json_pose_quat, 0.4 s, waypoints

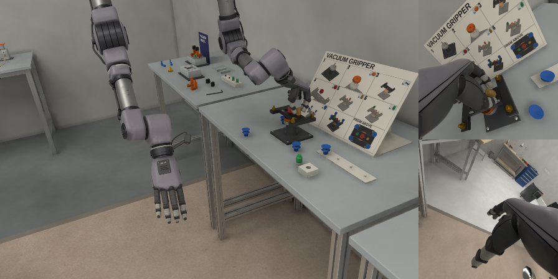R 615 -96 44, 0 0 -100, 100 0 0, 96, tips 15 -12 123, 26 105 124, 5 106 125, -16 106 122, -40 102 103. L 323 415 128, 1 -1 -100, 26 -97 1, 23, tips 15 -28 125, 22 -66 125, 5 -65 125, -11 -40 66, -27 -37 59. Base. Camera 1408 -143 640, -87 17 -46, 23 97 -8
{"right": {"position": [0.615, -0.096, 0.044], "rotation": [0.001, 0.707, 0.707, 0.000], "gripper": 0.096, "thumb": [0.015, -0.012, 0.123], "index": [0.026, 0.105, 0.124], "middle": [0.005, 0.106, 0.125], "ring": [-0.016, 0.106, 0.122], "little": [-0.040, 0.102, 0.103]}, "left": {"position": [0.323, 0.415, 0.128], "rotation": [0.004, 0.991, 0.130, 0.004], "gripper": 0.023, "thumb": [0.015, -0.028, 0.125], "index": [0.022, -0.066, 0.125], "middle": [0.005, -0.065, 0.125], "ring": [-0.011, -0.040, 0.066], "little": [-0.027, -0.037, 0.059]}, "base": [0.000, 0.000, 0.000]}

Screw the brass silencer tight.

{"right": {"position": [0.616, -0.096, 0.043], "rotation": [0.000, 0.707, 0.707, 0.000]}, "left": {"position": [0.324, 0.416, 0.129], "rotation": [0.000, 0.923, 0.384, -0.002], "gripper": 0.024, "index": [0.022, -0.065, 0.125], "ring": [-0.012, -0.040, 0.065]}}
